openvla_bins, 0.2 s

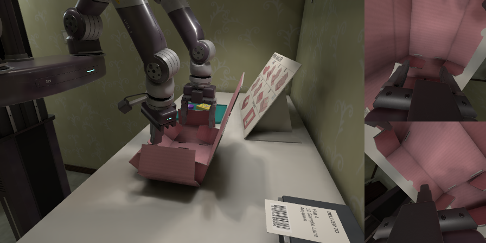R -74 50 636, -13 78 62, 61 55 -57, 0. L 51 0 746, -4 92 40, -96 -15 24, 80. Base. Camera 365, -3 -93 -37

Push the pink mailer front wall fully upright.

105 124 120 118 86 105 0 128 128 128 128 128 128 217 128 128 128
